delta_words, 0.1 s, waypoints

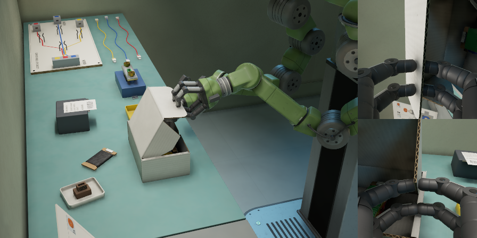R -79 782 1336, -89 23 -39, -41 -6 91, 0, tips 18 -7 131, 18 8 131, -18 6 130, -18 -6 130. L -18 689 1217, -93 25 -28, 23 97 8, 1, tips 18 8 131, 18 -9 130, -18 -9 129, -18 8 131. Base. Camera 891, 0 52 86, 100 0 0

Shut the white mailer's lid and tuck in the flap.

R up 2 tipaway 0t500509494i500485490m500486492r500514491 L left 11 down 32 near 2 tipnear 1 tipleft 2 close 1t500491494i500516492m500512495r500482485 B501500500
